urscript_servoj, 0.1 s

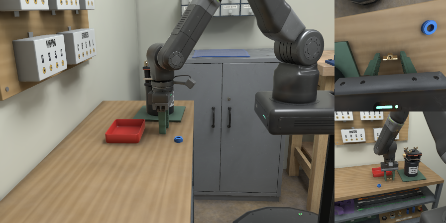R joints -28 49 94 0 37 33, 508 161 15, 0 0 -100, 10 99 0, 44. Torso joints 458. Camera 439 1136 370, 6 -95 -30, -100 -5 -3
servoj([-0.4800, 0.8617, 1.6352, 0.0039, 0.6440, 0.5770])
rq_move(153)
set_torso([0.458])

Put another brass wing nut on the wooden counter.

servoj([-0.4784, 0.8465, 1.6351, 0.0036, 0.6588, 0.5757])
